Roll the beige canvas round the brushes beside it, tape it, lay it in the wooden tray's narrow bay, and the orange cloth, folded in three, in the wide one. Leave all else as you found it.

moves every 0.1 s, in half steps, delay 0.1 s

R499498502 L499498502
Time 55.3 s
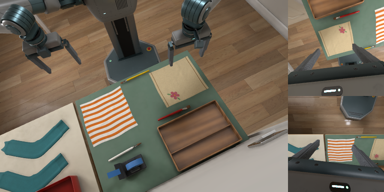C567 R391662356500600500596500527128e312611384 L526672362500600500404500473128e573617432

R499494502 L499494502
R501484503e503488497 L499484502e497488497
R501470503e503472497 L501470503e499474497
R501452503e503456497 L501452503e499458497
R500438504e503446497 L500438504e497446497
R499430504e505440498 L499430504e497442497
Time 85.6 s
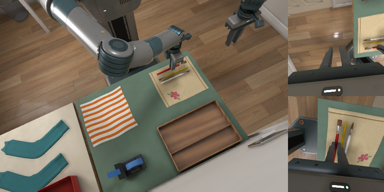C567 R515728386500600500540500408011e461620334 L586692395500600500409500459026e606612477

hold
hold
hold
hold
R494478506
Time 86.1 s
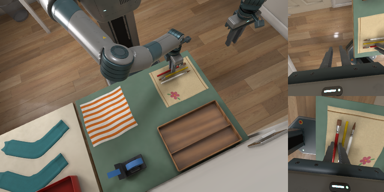C567 R515732386499600500540500408018e460625333 L586692396500600500409500459026e606612477

R490460513499500497507
R483460531
R474478547498500499504
R474508547
R480530537e508540511
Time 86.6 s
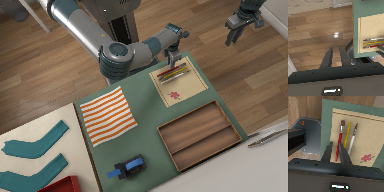C567 R512727390501600500540499408025e460622333 L586692395500600500409500459026e606612477

R488538521e497558505
R492534510e492560502
R495522504
R497512501
hold
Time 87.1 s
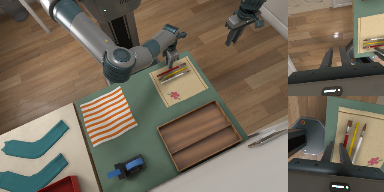C567 R510733394500600499540500408025e461631335 L586692395500600500409500459026e606612477

hold
hold
R497498501500498500474
hold
hold
hold
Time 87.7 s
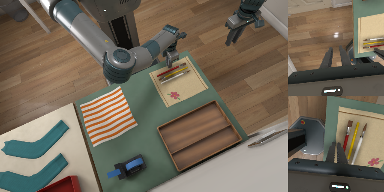C567 R510733394500600499541499409000e461632335 L586692395500600500409500459026e606612477

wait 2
R497492501
R497484501500500500526
R497482501
R498482499
hold
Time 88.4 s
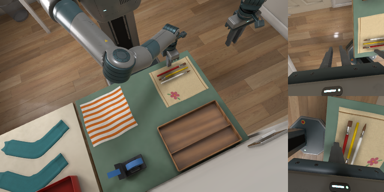C567 R510732394500600500541500409000e461631334 L586692395500600500409500459026e606612477

R500494500
R500506500
R499514502
R497518501
R497516501
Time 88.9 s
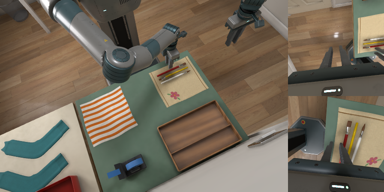C567 R511732394500600500541500409026e460630334 L586692395500600500409500459026e606612477

hold
R497506501
hold
hold
R497502501500500500491
hold
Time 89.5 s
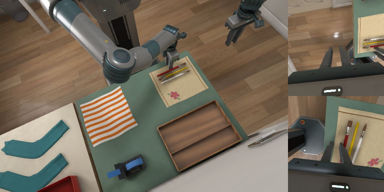C567 R511734393500600499541499409026e461632335 L586692396500600500409500459026e606612477

R496502503
hold
R496502503503500499491
hold
hold
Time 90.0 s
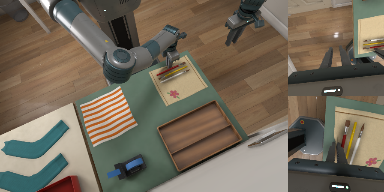C567 R511734393500600499541499409007e461632335 L586692395500600500409500459026e606612477

R495502504500500500500
hold
R496502503500500500495
R496502503
hold
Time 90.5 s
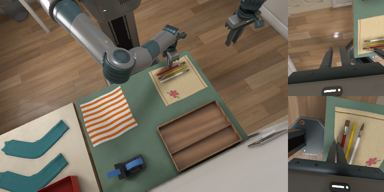C567 R511734393500600499541499409006e460632335 L586692395500600500409500459026e606612477

hold
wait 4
R496478503
R498458499
R504442489
R510440474
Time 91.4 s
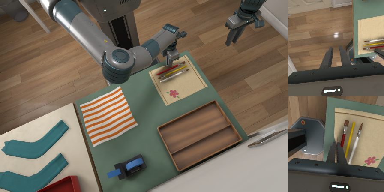C567 R511731393501600500541500409006e460631334 L586692395500600500409500459026e606612477

R517454457
R521470445
R526488437
R527504435
R526518437
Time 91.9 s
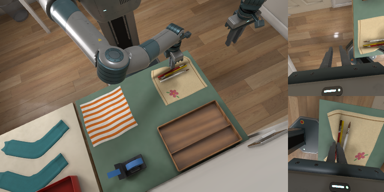C567 R515724384500600500541500409006e457625331 L586692395500600500409500459026e606612477

R524528440
R521530445
R519528453498500499510
R512520466498500499503
R508510477498500499503
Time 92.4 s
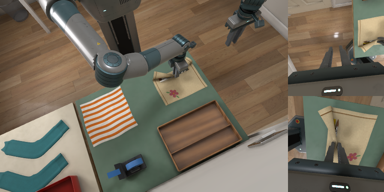C567 R519729374500600500541500409016e455628329 L586692395500600500409500459026e606612477

R503504486
R504500489
R506500485
R507500479
R509500475
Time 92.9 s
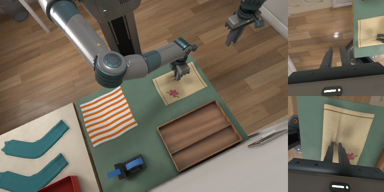C567 R521730370500600500541499409016e454629329 L586692396500600500409500459026e606612477

R510502474
R510504474
R510502474
R512486466
R517466457500500500504e499478497
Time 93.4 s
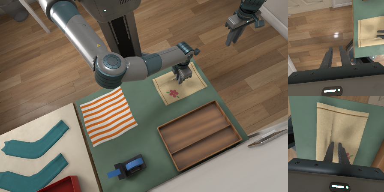C567 R523731365500600500541500409016e454629329 L586692395500600500409500459026e606612477

R525456438e500470496
R533460424500500500508
R540472408
R543478402
R531486423
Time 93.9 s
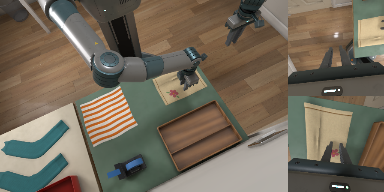C567 R529725352500600500541500409025e453626328 L586692396500600500409500459026e606612477

hold
hold
hold
hold
hold
R499522497
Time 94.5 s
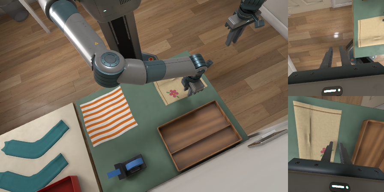C567 R532724344500600500541500409025e454626328 L586692396500600500409500459026e606612477

R500544496
R499556497
R498552499
R497538501
R497524501
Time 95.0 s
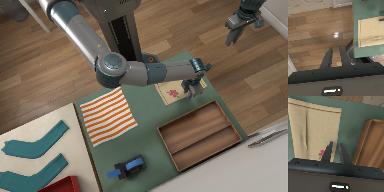C567 R533731344500600500541500409025e455631330 L586692395500600500409500459026e606612477

hold
hold
hold
R497500501500500500492
hold
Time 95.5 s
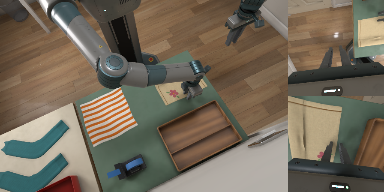C567 R533734344500600500541500409025e455633330 L586692396500600500409500459026e606612477

hold
hold
R498500499498500499491
hold
hold
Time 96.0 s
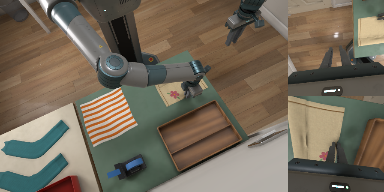C567 R533734344500600500541500409008e455633330 L586692396500600500409500459026e606612477

hold
R498500499500502500495
hold
hold
hold
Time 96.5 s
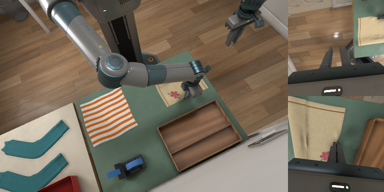C567 R533734344500600500540500409003e455633330 L586692396500600500409500459026e606612477

hold
hold
R492472514
R485446531
R475428553
R467428568
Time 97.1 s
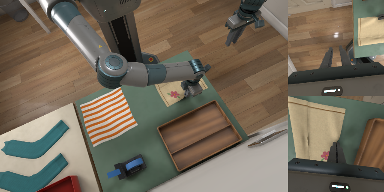C567 R532731345500600500540500408003e455631330 L586693395500600500409500459026e606612477

R460440581
R455454589
R454468596
R454480600
R454492600
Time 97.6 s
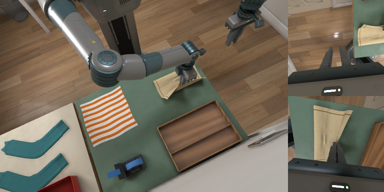C567 R526720360500600499540499408003e453622327 L586692396500600500409500459026e606612477

R453504602
R453512602e521506516
R454520600e525514521
R454524600e525518521
R453530597e528526524
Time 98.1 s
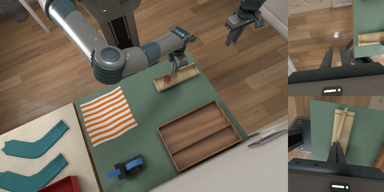C567 R517721379500600499540499408003e456622329 L586692395500600500409500459026e606612477

R455532594e530530528
R458536589
R463536580
R469532568501498498510
R477522546501500498507
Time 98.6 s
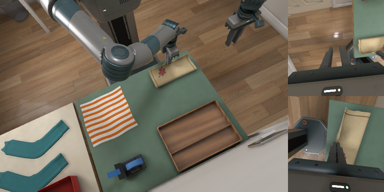C567 R509727396500600500540500408003e461627335 L586692395500600500409500459026e606612477

R484514530501500498508
R490506517500500500500
R494498510
R497474505
R500450496
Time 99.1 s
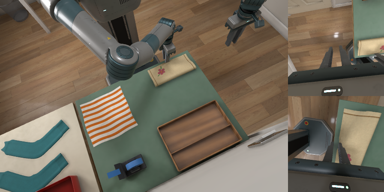C567 R507731403500600500540500408018e464631337 L586692395500600500409500459026e606612477

R512444466
R525456434500500500504
R540474403
R546486393
R536494415e474484477
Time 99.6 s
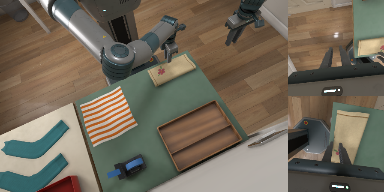C567 R510723395500600500540500409022e460625334 L586692396500600500409500459026e606612477

Re486490488
R507498479
hold
R499498497
hold
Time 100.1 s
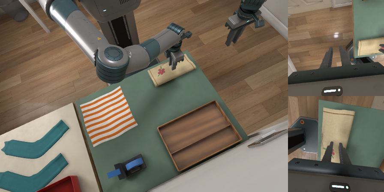C567 R514722385500600500540500409022e457623331 L586692396500600500409500459026e606612477

hold
hold
hold
R500518496
R502538492
R503548490
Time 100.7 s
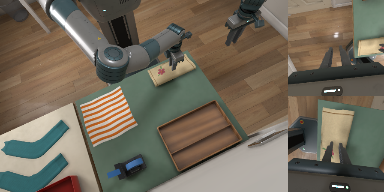C567 R515723384500600500540500409022e457623331 L586692396500600500409500459026e606612477

R503544490
R510528474
R518514455
R525504438
R528500429
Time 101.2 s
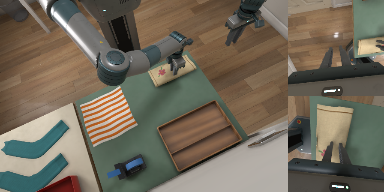C567 R517730379500600500540500409022e457628331 L586692396500600500409500459026e606612477

R530498425
R530500425
R530500425
R530494430
R522474444
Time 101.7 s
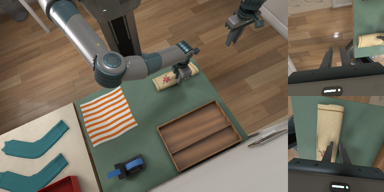C567 R523730365500600500540500409022e454628329 L586692395500600500409500459026e606612477

R513456468
R497448505
R480452539
R466468570e506470501
R461480583
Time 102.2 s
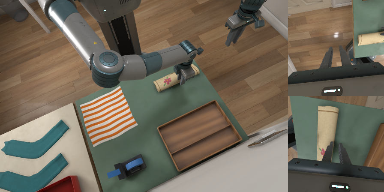C567 R524723363500600500540500409022e453624328 L586692395500600500409500459026e606612477

R467490568
hold
hold
R494498506
hold
